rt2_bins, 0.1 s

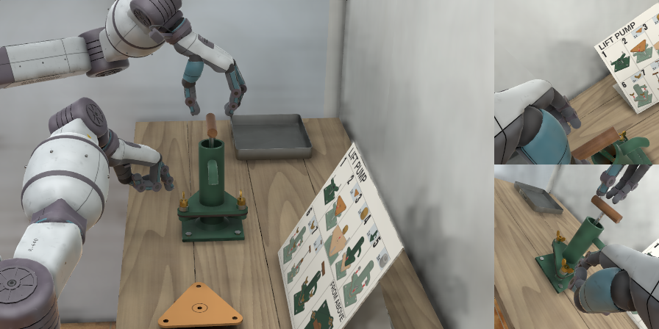R 593 -34 140, 8 5 -100, 86 50 9, 0, tips 44 96 117, 40 136 149, 7 50 81. L 748 114 290, 0 1 -100, -100 1 0, 53, tips 22 -21 153, 30 -95 155, 6 -95 154. Base. Camera 671 -1567 944, 8 90 -43, 100 -9 1

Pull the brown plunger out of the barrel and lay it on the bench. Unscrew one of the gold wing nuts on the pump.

0 128 128 128 128 128 128 255 128 128 128 128 128 128 128 128 128 128 125 129 128 128 128 150 128 127 128 128 130 128 128 128 128 128 128 128
